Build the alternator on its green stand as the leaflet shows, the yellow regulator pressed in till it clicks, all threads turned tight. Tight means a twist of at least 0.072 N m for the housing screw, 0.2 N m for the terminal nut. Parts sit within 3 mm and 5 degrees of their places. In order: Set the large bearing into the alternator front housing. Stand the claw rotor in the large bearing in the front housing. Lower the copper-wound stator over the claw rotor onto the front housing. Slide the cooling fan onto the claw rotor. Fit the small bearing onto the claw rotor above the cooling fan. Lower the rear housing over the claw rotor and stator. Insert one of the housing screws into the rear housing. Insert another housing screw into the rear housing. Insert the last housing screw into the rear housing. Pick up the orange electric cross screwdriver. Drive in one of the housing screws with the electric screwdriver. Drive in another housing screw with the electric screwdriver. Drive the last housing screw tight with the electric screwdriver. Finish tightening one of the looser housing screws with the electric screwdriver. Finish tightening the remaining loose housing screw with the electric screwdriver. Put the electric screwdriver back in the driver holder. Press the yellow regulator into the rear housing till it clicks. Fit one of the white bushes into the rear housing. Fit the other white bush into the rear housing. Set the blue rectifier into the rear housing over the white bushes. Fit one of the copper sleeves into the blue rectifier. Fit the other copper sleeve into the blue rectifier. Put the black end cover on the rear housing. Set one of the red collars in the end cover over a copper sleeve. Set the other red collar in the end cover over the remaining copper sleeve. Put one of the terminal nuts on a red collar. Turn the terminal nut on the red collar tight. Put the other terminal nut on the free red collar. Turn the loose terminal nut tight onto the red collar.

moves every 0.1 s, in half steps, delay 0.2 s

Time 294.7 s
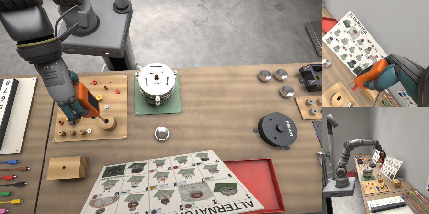C570 R453588281500600500521500402035t517514605i517562605m503562605e416546379

R388538399498510502500
R393544407498510502500
R402550415498510502500
R421554430
R440556447498506500500
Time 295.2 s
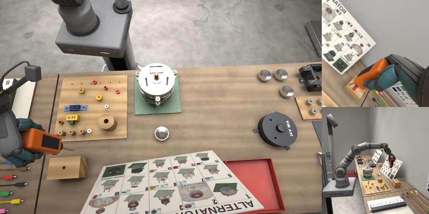C570 R430596259499600500513500401035t517514605i517562605m503562605e412556362

R462550468
R479542485
R493524495
hold
hold
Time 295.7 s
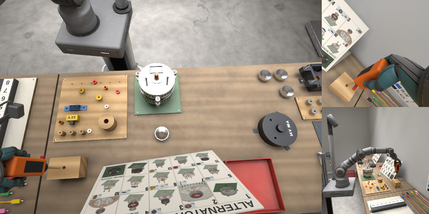C570 R417607249499600500509500400035t517514605i517562605m503562605e408565353

hold
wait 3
R500494502
R501492504
hold
Rt502534488
